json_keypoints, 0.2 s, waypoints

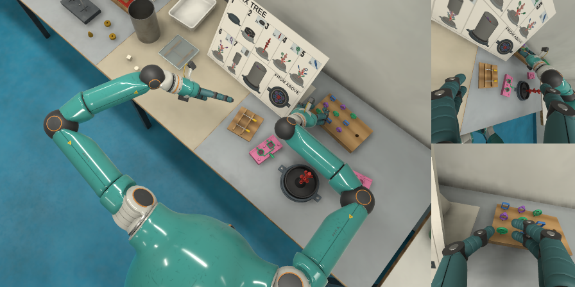R 694 -113 81, 76 -30 -58, -19 -95 25, 28, tips 0 -23 145, 12 22 146, -12 22 146. L 519 210 200, 39 -68 -62, -14 -71 69, 126, tips 0 73 146, 12 -71 147, -12 -72 147. Base. Camera 67 -38 1236, 28 16 -95, 46 -89 -1
{"right": {"points": [603.2, -76.0, 150.6, 698.9, -89.7, 75.5, 689.6, -135.3, 87.3], "thumb": [0.0, -23.2, 145.0], "index": [11.5, 22.0, 146.4], "middle": [-11.5, 22.0, 146.0]}, "left": {"points": [472.3, 291.6, 274.3, 508.9, 158.2, 249.8, 529.9, 262.4, 149.5], "thumb": [0.0, 73.3, 145.8], "index": [11.5, -71.5, 147.1], "middle": [-11.5, -72.2, 147.1]}, "base": [0.0, 0.0, 0.000]}

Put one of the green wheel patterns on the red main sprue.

{"right": {"points": [619.1, -84.4, 124.5, 714.7, -98.0, 49.3, 705.4, -143.6, 61.1], "middle": [-11.5, 21.0, 146.0]}, "left": {"points": [472.7, 291.0, 275.2, 508.5, 157.6, 249.1, 530.3, 262.9, 150.2], "thumb": [0.0, 73.4, 145.8], "index": [11.5, -71.0, 147.3], "middle": [-11.5, -72.4, 147.2]}, "base": [0.3, -0.3, -0.001]}
